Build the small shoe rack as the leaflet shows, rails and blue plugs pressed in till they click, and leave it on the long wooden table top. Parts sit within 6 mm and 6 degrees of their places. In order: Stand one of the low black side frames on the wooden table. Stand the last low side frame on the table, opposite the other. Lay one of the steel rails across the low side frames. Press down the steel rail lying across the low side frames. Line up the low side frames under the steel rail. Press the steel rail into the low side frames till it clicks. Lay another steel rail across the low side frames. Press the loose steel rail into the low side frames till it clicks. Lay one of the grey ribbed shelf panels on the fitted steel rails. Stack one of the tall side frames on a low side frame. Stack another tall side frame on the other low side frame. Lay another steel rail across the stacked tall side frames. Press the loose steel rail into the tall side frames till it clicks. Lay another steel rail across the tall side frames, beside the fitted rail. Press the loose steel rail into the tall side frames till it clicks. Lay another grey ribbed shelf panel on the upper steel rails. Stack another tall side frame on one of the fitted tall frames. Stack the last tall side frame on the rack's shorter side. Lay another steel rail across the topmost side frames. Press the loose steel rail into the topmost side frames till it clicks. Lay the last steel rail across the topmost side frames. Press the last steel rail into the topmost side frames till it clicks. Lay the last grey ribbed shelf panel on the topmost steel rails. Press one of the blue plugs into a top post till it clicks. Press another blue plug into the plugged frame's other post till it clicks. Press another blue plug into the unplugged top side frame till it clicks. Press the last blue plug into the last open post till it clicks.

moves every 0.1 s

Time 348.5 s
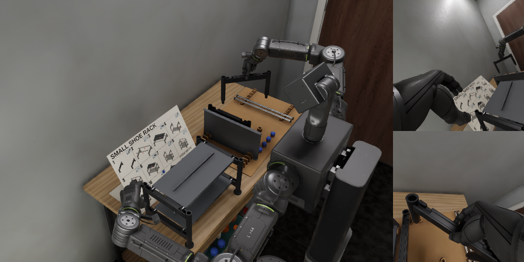C543 R561777646487597479481519596015t513525605i519553606m503553605r492534555l482533550e641729603 L460759454520575563526558423041t509495604i518441605m503441605r492466556l482467550e522749378

R497476477500476500500e509496497
R494477471500476501500
R492479468500475501500
R491482464500476501500
R490484461499476500500
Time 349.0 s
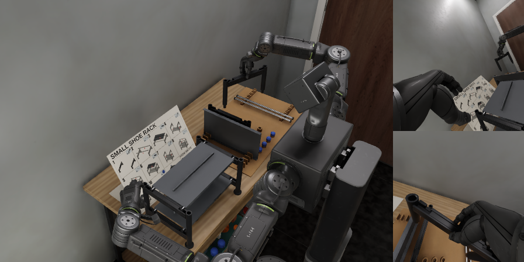C543 R558768634494597476448518584015t513525605i519553606m503553605r492534555l482533550e645728602 L460759453520575563526558423041t509495604i518441605m503441605r492466556l482467550e522748378

R488486457499476500500
R487488455499475500500
R486491453499475500500e495493500
R485492453499476500500e493491500
R485494452499476500500e491490500
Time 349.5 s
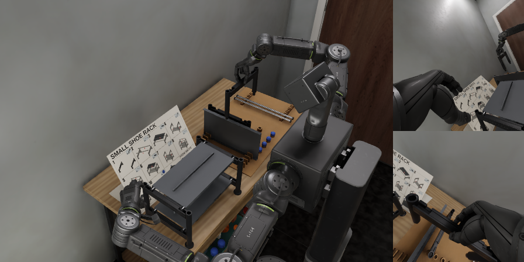C543 R552764615504597475422518560015t513525605i519553606m503553605r492534555l482533550e644726602 L460759454520575563526558423041t509495604i518441605m503441605r492466556l482467550e522748378

R484495452499476501500
R484497452499475501500
R484497453499475500500
R484498454499476500500
R484498455500476500500
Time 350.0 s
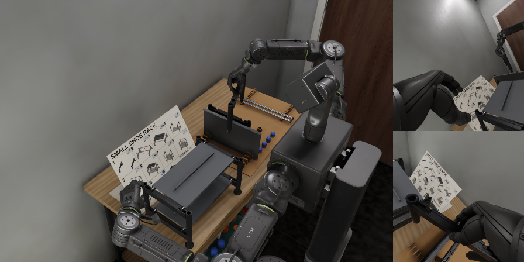C543 R545762595512597478406518528015t513525605i519553606m503553605r492534555l482533550e638723602 L460759453520575563526558423041t509495604i518441605m503441605r492466556l482467550e522749378

R484499456499476501500e477490501
R484498456499476501500e475489500
R485498458499476500500e473490500
R485498460499476500500e471491499
R486498462499476500500
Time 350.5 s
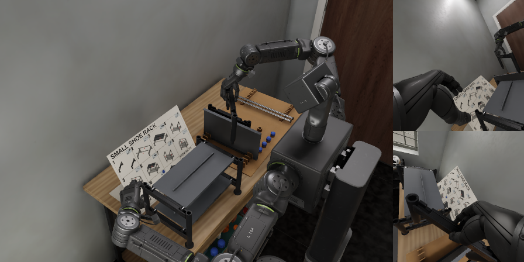C543 R538762578519597484402518494015t513525605i519553606m503553605r492534555l482533550e628718602 L460759453520575563526558423041t509495604i518441605m503441605r492466556l482467550e522749378

R486498463499476500500
R487498465499476500500
R487498467499475500500
R488498470499476500500
R488498472499476500500
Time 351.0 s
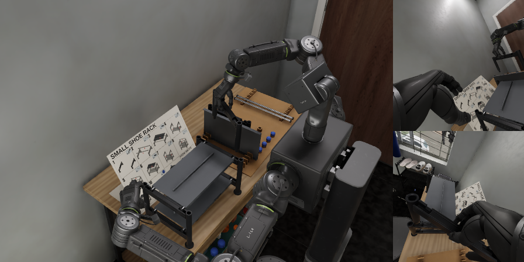C543 R532761564524597491410518459015t513525605i519553606m503553605r492534555l482533550e614717601 L460759453520575563526558423041t509495604i518441605m503441605r492466556l482467550e522749378

R489500474499476500500e469500495
R490501476499476500500e470500494
R492504479499476500500
R493507481499477500500
R495511486499479500500
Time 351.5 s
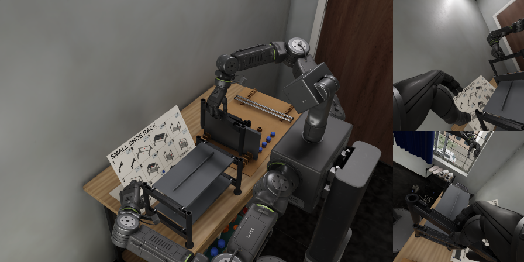C543 R527762555526597499430518431015t513525605i519553606m503553605r492534555l482533550e602718599 L460759453520575563526558423041t509495604i518441605m503441605r492466556l482467550e522749378

R497513491499483500500
R499509496499489501500
R501505498
R502501500
hold
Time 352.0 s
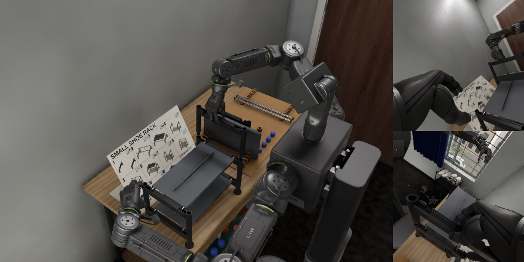C543 R527766553526597501440517422015t513525605i519553606m503553605r492534555l482533550e597721599 L460759453520575563526558423041t509495604i518441605m503441605r492466556l482467550e522749378

hold
hold
R502503501
R502507501500500499500
R502509501
R501508500
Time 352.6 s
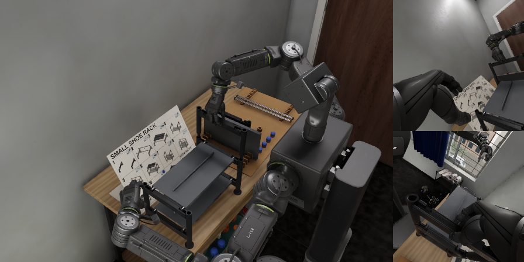C543 R527768553526596501440517422015t513525605i519553606m503553605r492534555l482533550e597722599 L460759453520575563526558423041t509495604i518441605m503441605r492466556l482467550e522749378

R501507500
R502507500
R502506500
R502505501
Re499498499
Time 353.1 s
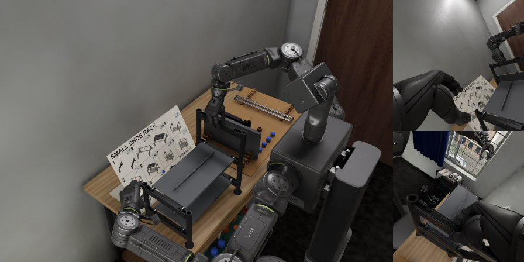C543 R527771553527596501440517422015t513525605i519553606m503553605r492534555l482533550e596723599 L460759453520575563526558423041t509495604i518441605m503441605r492466556l482467550e522749378

hold
hold
hold
R502504500
R502508500
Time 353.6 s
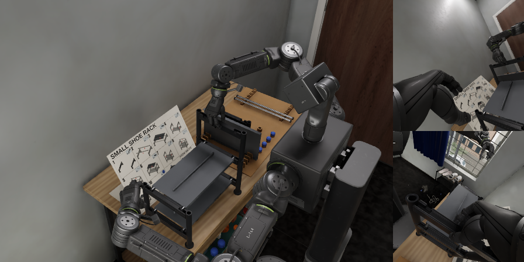C543 R527772553527596501440517422015t513525605i519553606m503553605r492534555l482533550e597722599 L460759453520575563526558423041t509495604i518441605m503441605r492466556l482467550e522749378

R502510500
R502508500
R502505500
hold
hold
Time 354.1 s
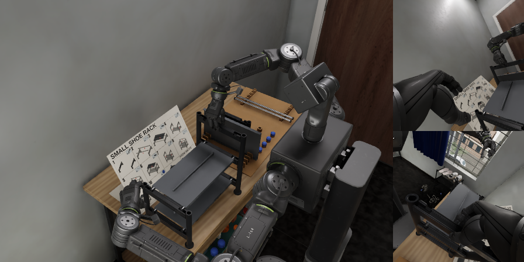C543 R527775553526596501440517422015t513525605i519553606m503553605r492534555l482533550e596724599 L460759453520575563526558423041t509495604i518441605m503441605r492466556l482467550e522749378

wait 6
Rt496486499i500512500m500512500
Rt496480498i499510500m500510499
Rt497480498i499509499m501509498
R502500501t498488498i500512499m500511499
Rt499497500i500507500m500506501
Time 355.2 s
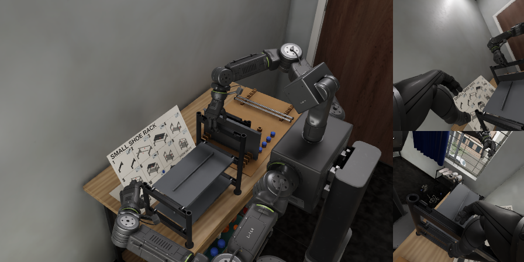C543 R527775553526596501440517422048t509506603i518566605m503567603r492534555l482533550e596724599 L460759453520575563526558423041t509495604i518441605m503441605r492466556l482467550e522749378

Rt500503501i500504501
Rt500505501m500499502
Ri500499500
Rt500503500
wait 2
R503479503500500504500t503502501i502498500m502497500
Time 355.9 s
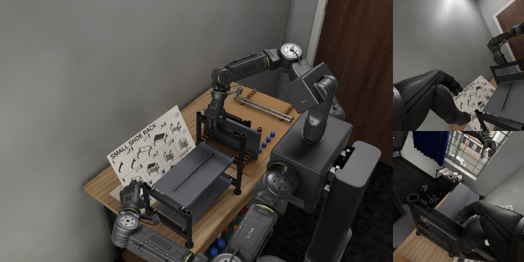C543 R527775553527596501440517422044t509511604i518568605m503567605r492534555l482533550e596724599 L460759453520575563526558423041t509495604i518441605m503441605r492466556l482467550e522749378

R504461506501500508500t503505501i502496500m502495500
R506453512501500510500t503505500i502496500m502495500e520484502
R508460517500499509500t502501500i501498500m501499500e521488503
R508473524500499508500t501510498i500495499m500495498r500500499
R509485531500499507500t500501500i500498500m500499500r500500501
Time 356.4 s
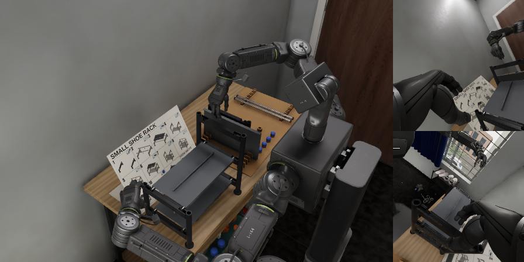C543 R528760559515599502439511422034t513516604i520563605m505562605r492534555l482533550e604720601 L460759453520575563526558423041t509495604i518441605m503441605r492466556l482467550e522749378

R510499540501500508500t500507499i499496500m500496499r500500499
R512510547501500510500t500497501i500500501m500501501r500500501
R514521552501500512500
R516529554501499513500i500501500e536525509
R516536554502499513500e535526507
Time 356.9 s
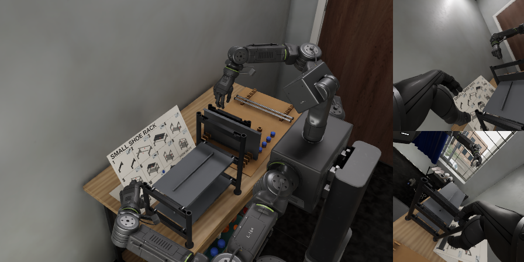C543 R532764578500600503438502422031t513517605i520561606m505561605r492534556l482533550e618728605 L460759453520575563526558423041t509495604i518441605m503441605r492466556l482467550e522749378

R515539553502499513500e533524504
R514542551503500513500
R514543550503500513500
R514544550503500513500
R514545549503499513500
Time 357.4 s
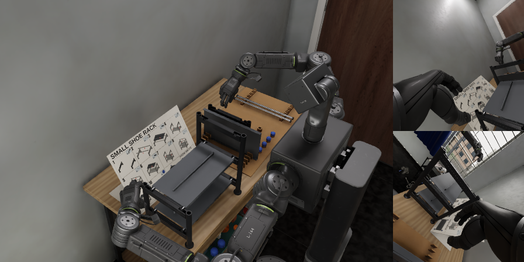C543 R537782600481598506439493421032t513517605i520562605m505561605r492534556l482533550e631739606 L460759453520575563526558423041t509495604i518441605m503441605r492466556l482467550e522749378

R514546548503500513500
R514547547503500513500
R513548545504500513500
R512548541504500512500e500520499
R509542531504500510500e497517499
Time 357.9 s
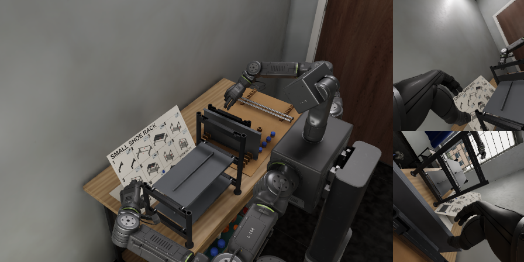C543 R542802620463592509442484420032t513517605i520562605m505561605r492534556l482533550e635749605 L460759453520575563526558423041t509495604i518441605m503441605r492466556l482467550e522749378

R506533520503500508500e496514499
R503519509
R502508503
hold
hold
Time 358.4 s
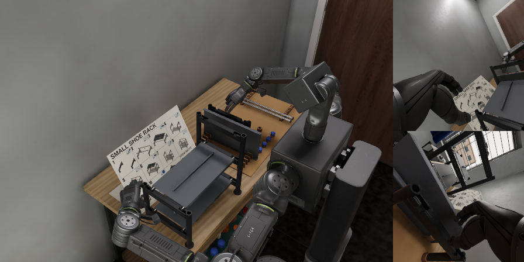C543 R543811625456589511443482420032t513517605i520562605m505561605r492534556l482533550e634752605 L460759453520575563526558423041t509495604i518441605m503441605r492466556l482467550e522748378

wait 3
R500499499
hold
hold
R500507499500499500500
R500513499
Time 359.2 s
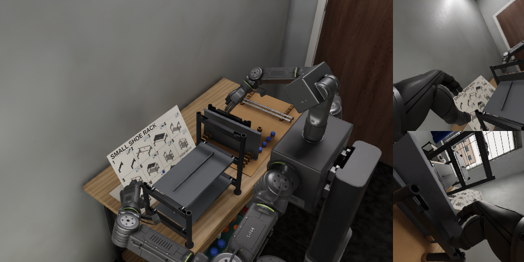C543 R543811625456589511443483420032t513517605i520562605m505561605r492534556l482533550e634752605 L460759453520575563526558423041t509495604i518441605m503441605r492466556l482467550e522748378

R500517499
R500516500
R501514500
R501513500
R501511500
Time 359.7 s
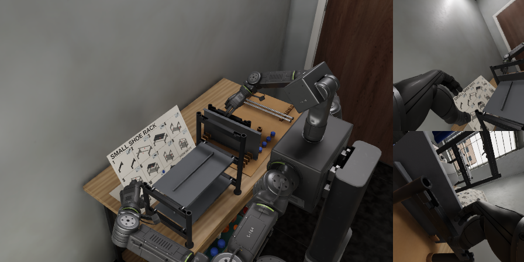C543 R543818625456589511444482419032t513517605i520562605m505561605r492534556l482533550e632755605 L460759453520575563526558423041t509495604i518441605m503441605r492466556l482467550e522748378

R501509499
R501506499
hold
hold
hold
Rt501508500i498494500m498494500
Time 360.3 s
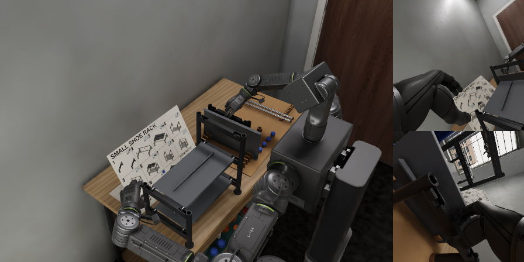C543 R542820625456589511444482419032t513517605i520562605m505561605r492534556l482533550e631757605 L460759453520575563526558423041t509495604i518441605m503441605r492466556l482467550e522748378

Rt501512500i498491500m498492500
hold
R501499500
Rt501507499i500496500m500496499
Rt501510497i500494499m500494498
Rt501513495i499492498m500492497
Rt501516494i499491498m500491497
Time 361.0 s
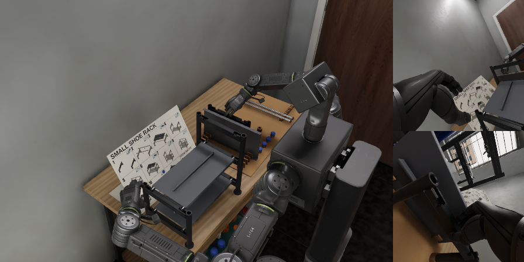C543 R542820625457589511444483419016t513525605i518553606m503554606r492534556l482533550e631757605 L460759454520575563526558423041t509495604i518441605m503441605r492466556l482467550e522748378

Rt501518493i499490497m501490496
Rt502521492i500490496
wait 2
R501495500
R501490500
R501483500
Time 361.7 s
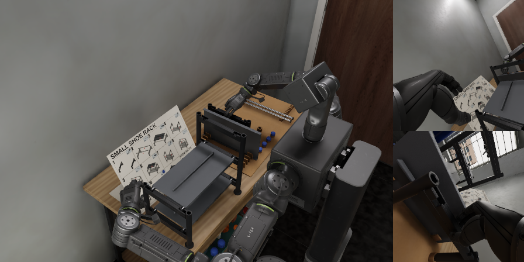C543 R542819625457589511444483419015t513526605i518553605m504554606r492534556l482533550e631756605 L460759454520575563526558423041t509495604i518441605m503441605r492466556l482467550e522748378

R501477499
R501466499
R501460499
R501468499
R501482499
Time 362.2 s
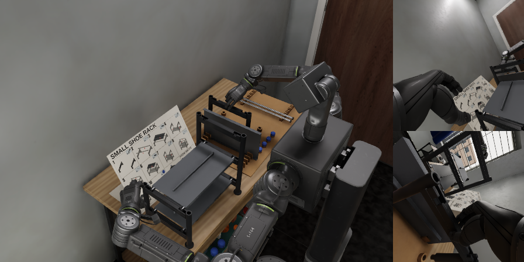C543 R542806625456589511444483419015t514526604i518553605m504554605r492534556l482533550e634752605 L460759453520575563526558423041t509495604i518441605m503441605r492466556l482467550e522748378

hold
hold
hold
hold
R501476499
